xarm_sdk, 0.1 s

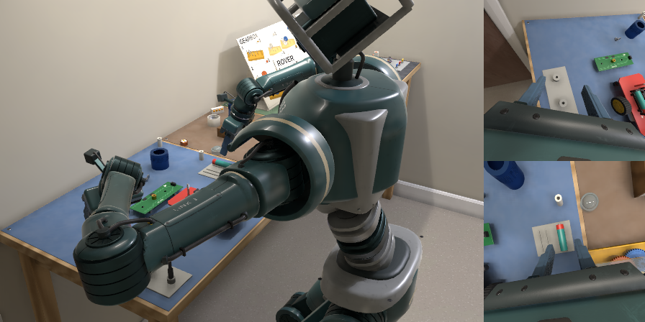R 463 -263 69, 36 1 -93, 3 -100 0, 40. L 452 249 134, 61 -27 -75, -42 -91 -1, 70. Base. Camera -287 881 745, 46 -75 -47, -85 -52 0
right.set_servo_cartesian([463.5, -263.5, 69.2, 179.8, -20.9, 2.0])
right.set_gripper_position(307)
left.set_servo_cartesian([452.2, 249.1, 134.2, -179.4, -41.8, -25.2])
left.set_gripper_position(544)
base.move(0.0, 0.0, 0.0)

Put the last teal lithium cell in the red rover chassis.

right.set_servo_cartesian([468.6, -260.3, 62.2, 179.8, -20.9, 1.5])
base.move(-0.2, -0.1, 0.0)
